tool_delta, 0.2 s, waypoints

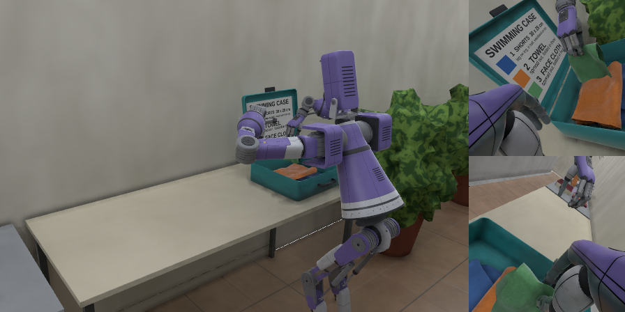R 358 676 2218, -1 100 -1, -77 -2 -63, 7, tips 16 40 123, 20 63 125, 4 62 125, -13 57 122. L 148 629 1978, 1 100 9, -10 9 -99, 56, tips 15 -11 125, 21 -83 125, 4 -82 126, -13 -83 122. Base. Camera 922, 1 33 94, 100 -3 0

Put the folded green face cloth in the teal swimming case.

R498471519501500500493t502525488i500481493m501490496r500499500 L500500500500500500501t500499500i500501500m500500500r500500500 B500500500
